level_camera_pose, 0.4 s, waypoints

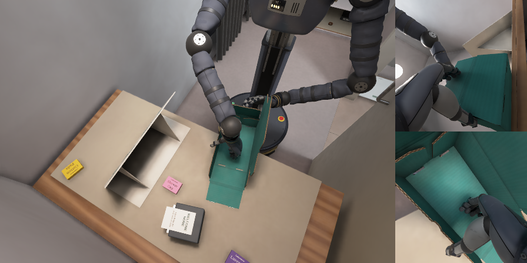R 53 910 390, -54 84 1, 84 54 -3, 82, tips 15 -7 123, 21 89 126, 4 92 125, -13 91 122, -28 93 108. L 184 866 521, -48 -1 -88, 69 61 -39, 96, tips 15 12 123, 21 -105 124, 4 -107 125, -13 -107 122, -28 -104 102. Base. Camera 1782, -6 89 46, 100 7 0
R513728347446584501584554497082t500500500i500500500m500500500r500500500l500500500 L546716380452499412569561461096t500500500i500500500m500500500r500500500l500500500 B500500500

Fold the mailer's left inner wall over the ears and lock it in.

R513729348439579502579561498084t500505501i500507500m500504501l500500501 L545717380453499412570561462096t501497501r500499500
